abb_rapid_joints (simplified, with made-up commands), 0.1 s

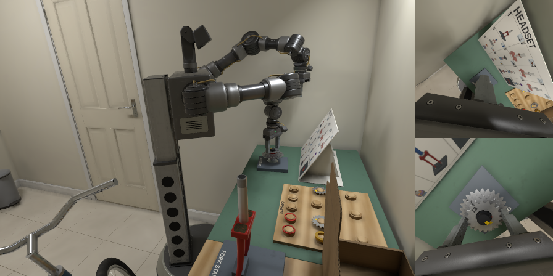R joints 93 -7 -110 91 -70 2 61, 451 32 862, 0 0 -100, -80 -60 0, 75. L joints 124 2 -131 63 -70 47 -16, 631 140 1124, 0 0 -100, 30 -95 0, 0. Torso joints 734. Base. Camera 78 -1183 1390, 2 94 -33, 100 -5 -8
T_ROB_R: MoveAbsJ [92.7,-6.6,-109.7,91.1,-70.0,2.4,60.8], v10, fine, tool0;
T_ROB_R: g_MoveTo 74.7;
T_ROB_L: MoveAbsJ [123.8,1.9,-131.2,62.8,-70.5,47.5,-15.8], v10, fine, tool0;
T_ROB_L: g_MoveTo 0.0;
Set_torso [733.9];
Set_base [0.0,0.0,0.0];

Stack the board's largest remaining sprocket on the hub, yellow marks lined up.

T_ROB_R: MoveAbsJ [92.0,-6.7,-110.2,90.6,-69.7,1.9,60.5], v40, fine, tool0;
T_ROB_R: g_MoveTo 63.4;
